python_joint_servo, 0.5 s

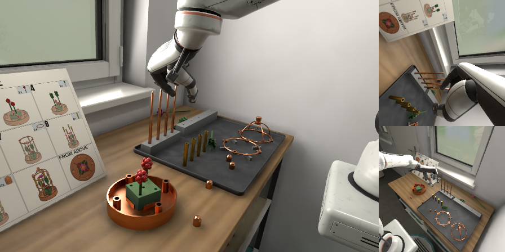R joints -34 15 102 -81 78 30, 606 124 219, -6 -66 -75, 100 -8 0, 28, tips 22 32 176, 21 101 178, 9 62 105, -14 57 94, -30 55 85. Torso joints 466. Base. Camera 232 758 412, 44 -82 -36, -86 -50 11
arm.servo_j([-0.592, 0.267, 1.785, -1.419, 1.366, 0.522])
arm.gripper.move(0.028)
arm.move_thumb(0.022, 0.032, 0.176)
arm.move_index(0.021, 0.101, 0.178)
arm.move_middle(0.009, 0.062, 0.105)
arm.move_ring(-0.014, 0.057, 0.094)
arm.move_little(-0.030, 0.055, 0.085)
torso.move(0.466)
base.move(0.000, 0.000, 0.000)

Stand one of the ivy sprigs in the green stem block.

arm.servo_j([-0.245, 0.324, 1.539, -1.017, 1.329, -0.003])
arm.move_thumb(0.021, 0.032, 0.176)
arm.move_middle(0.009, 0.061, 0.105)
arm.move_ring(-0.014, 0.057, 0.093)
